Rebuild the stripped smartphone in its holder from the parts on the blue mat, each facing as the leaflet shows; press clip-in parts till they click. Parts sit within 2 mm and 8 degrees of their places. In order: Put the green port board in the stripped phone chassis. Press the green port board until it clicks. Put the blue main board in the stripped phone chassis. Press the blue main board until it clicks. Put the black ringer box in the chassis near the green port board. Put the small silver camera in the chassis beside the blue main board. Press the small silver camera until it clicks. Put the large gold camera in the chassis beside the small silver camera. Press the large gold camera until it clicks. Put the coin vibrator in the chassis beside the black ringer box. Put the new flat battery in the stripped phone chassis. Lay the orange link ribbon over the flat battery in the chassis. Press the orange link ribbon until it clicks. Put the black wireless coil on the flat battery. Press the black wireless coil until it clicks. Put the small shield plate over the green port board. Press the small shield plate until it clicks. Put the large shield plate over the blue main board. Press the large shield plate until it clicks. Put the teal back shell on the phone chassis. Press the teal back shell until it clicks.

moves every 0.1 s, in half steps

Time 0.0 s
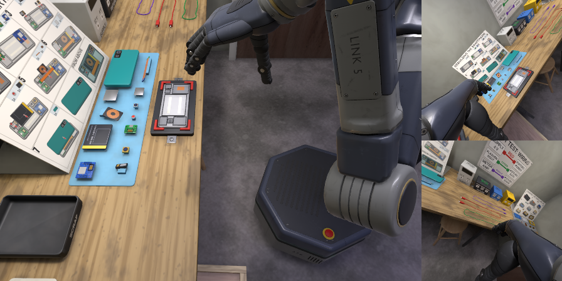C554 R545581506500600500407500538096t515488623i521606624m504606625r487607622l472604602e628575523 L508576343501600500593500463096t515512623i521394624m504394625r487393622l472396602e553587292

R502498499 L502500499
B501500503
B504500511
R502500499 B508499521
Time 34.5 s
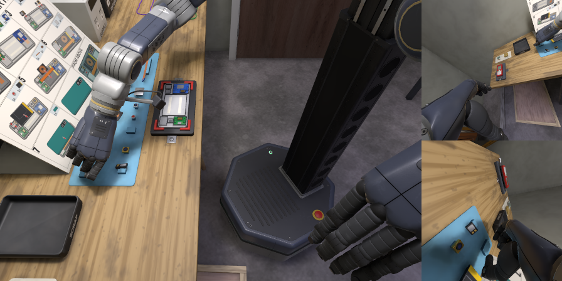C554 R430635335445583498507502400021t517522606i517572607m506543574r490540566l478539560e475600435 L542577280500600501589500545096t515512623i521394624m504394625r487393622l472396602e609587281

R478474510503502468500
R468472512503502452500
R463472512500500444500
R463476512499500443500
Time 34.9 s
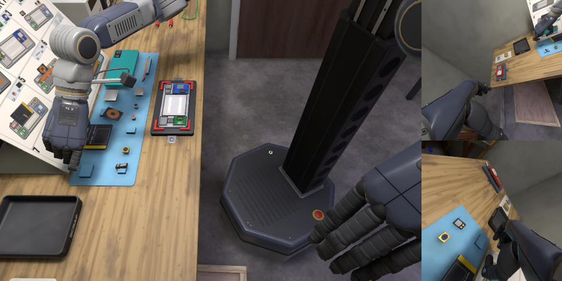C554 R425631337469595500507502400021t517522606i517572607m506543574r490540566l478539560e469591430 L542577280500600501589500545096t515512623i521394624m504394625r487393622l472396602e610587281

R473482509499500454500
R484486505499500470500
R493494504500500484500
hold
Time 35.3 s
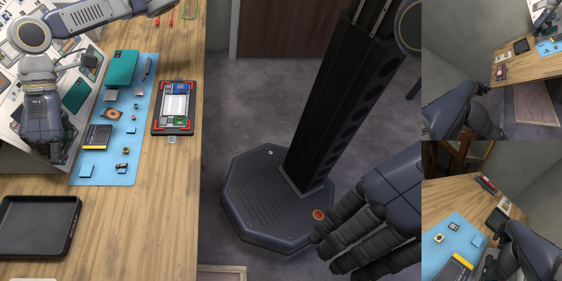C554 R421628338500600500508500400021t517522606i517572607m506543574r490540566l478539560e467583421 L542577280500600501589500545096t515512623i521394624m504394625r487393622l472396602e610587281

R500500504
hold
hold
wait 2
R513490502497496502500t501505500i501495500
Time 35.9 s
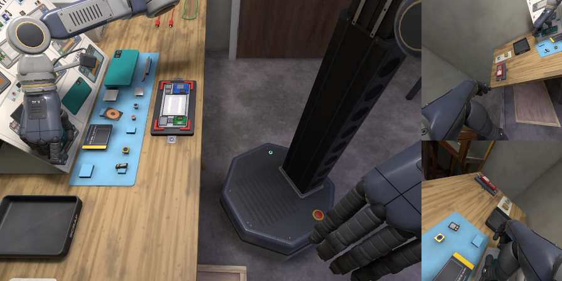C554 R421628338500600500508500400021t517522606i517572607m506543574r490540566l478539560e467583421 L542577280500600501589500545096t515512623i521394624m504394625r487393622l472396602e610587281

R528484500492490502500
R555496499482480501500t500504500
R581516497475470501500t500501500m500500499l501500499
R589532495472468500500m500501500
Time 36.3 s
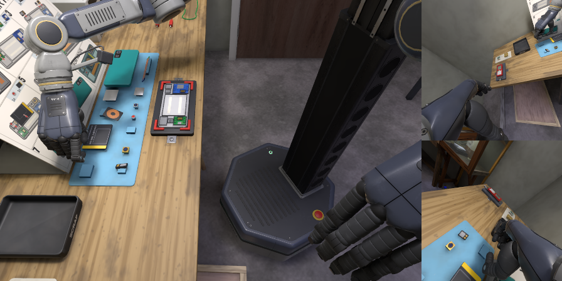C554 R430627337499600490519491402014t517527606i518567607m506543574r490540566l478539560e470592427 L542577280500600501589499545096t515512623i521394624m504394625r487393622l472396602e610587281

R582540494474470499500i500497499m500500499e536558523
R558538497480480498500t500504499i501494498m500500497r500500498l500500498
R532530500489488497500t500501500i500501500m500500501r500500501l500500501
R516516500m500500501r500500501l500500501
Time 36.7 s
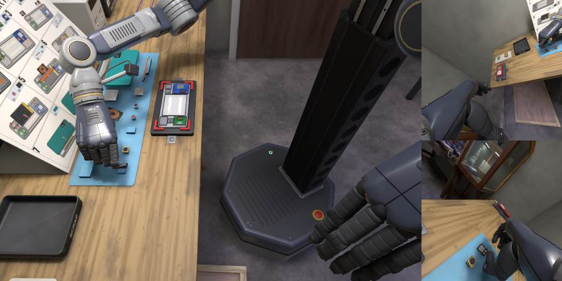C554 R445635335503596474537474411010t517528606i518563606m506544572r490540565l479539558e477602431 L542577280500600501589500545096t515512623i521394624m504394625r487393622l472396602e610587281

Rt500498501m500500502
R501500502
hold
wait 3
R502504503
